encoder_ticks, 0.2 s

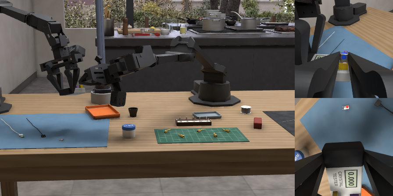R joints 45 14 89 -1 60 -96, 402 -132 139, 21 19 -96, -59 -76 -28, 41. L joints 43 60 27 67 86 85, 372 -83 158, -57 -73 -38, -74 66 -15, 10. Camera 1689 -90 413, -96 16 -23, 16 99 0
2561,2208,3061,2034,2734,952,41,2541,2734,2359,2814,3029,3015,10

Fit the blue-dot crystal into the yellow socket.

2562,2208,3061,2034,2734,953,37,2541,2734,2359,2815,3031,3015,7
